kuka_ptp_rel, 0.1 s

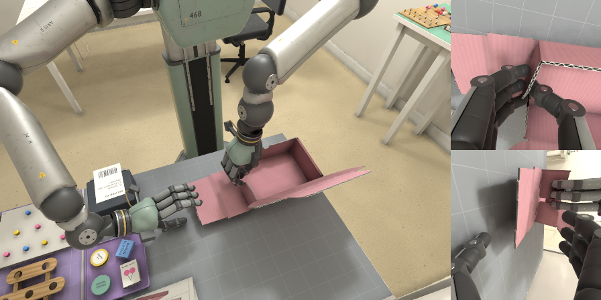R joints 75 63 -113 79 -19 61 38, 514 -274 69, 0 92 -40, 0 40 92, 93, tips 0 -57 145, 23 54 147, 0 54 147, -23 54 147. L joints 94 0 -107 85 -64 7 85, 490 -109 83, -1 -16 -99, 1 99 -16, 0, tips 0 9 144, 23 -3 145, 0 -7 147, -23 -3 145. Torso joints 741. Base. Camera 846 -313 686, -58 27 -77, 45 89 -2

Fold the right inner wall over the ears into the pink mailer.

R: PTP_REL {A1 0.03, A2 0.16, A3 0.02, A4 0.28, A5 -0.05, A6 -0.15, A7 -0.01}
R: GRIP(92.9)
L: PTP_REL {A1 0.01, A2 0.13, A3 0.02, A4 0.20, A5 -0.01, A6 -0.06, A7 0.05}
